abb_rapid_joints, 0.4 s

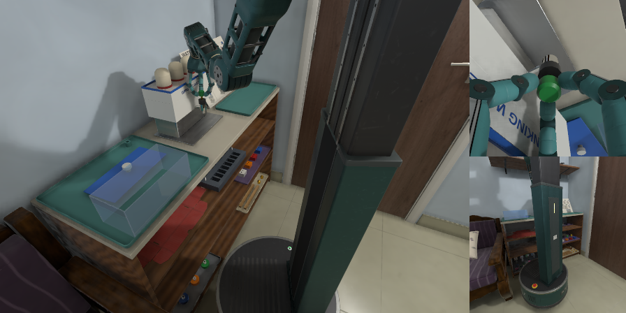R joints 57 27 82 -15 -72 -155, 338 -445 959, 3 0 -100, -14 99 -1, 24, tips 0 -20 151, 19 11 152, -17 10 151. Torso joints 789. Base. Camera 127 516 1362, 6 -79 -61, -100 -6 -2
MoveAbsJ [57.2,27.1,82.1,-15.3,-71.7,-154.6], vmax, fine, tool0;
g_MoveTo 24.4;
Set_thumb [0.0,-20.0,151.2];
Set_index [18.9,10.9,152.3];
Set_middle [-17.1,9.9,151.5];
Set_torso [789.4];
Set_base [0.0,0.0,0.0];

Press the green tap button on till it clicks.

g_MoveTo 32.5;
Set_thumb [0.0,-24.0,152.4];
Set_index [21.1,12.2,152.6];
Set_middle [-21.2,12.5,152.6];
Set_base [-0.1,0.0,0.0];
